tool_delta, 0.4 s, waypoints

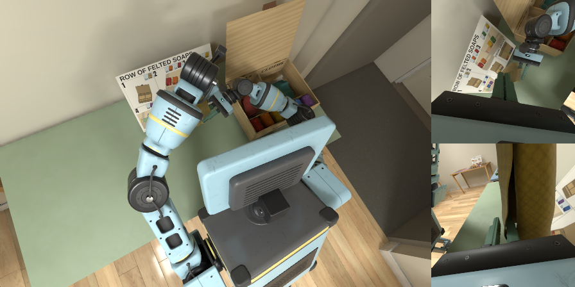R 34 844 376, -75 32 -58, -61 0 79, 13. L 17 622 404, 4 89 46, 64 33 -70, 2. Base. Camera 1868, 10 95 30, 99 -10 0

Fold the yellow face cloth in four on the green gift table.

R480502490502506500500 L500500500500500500501 B500500500
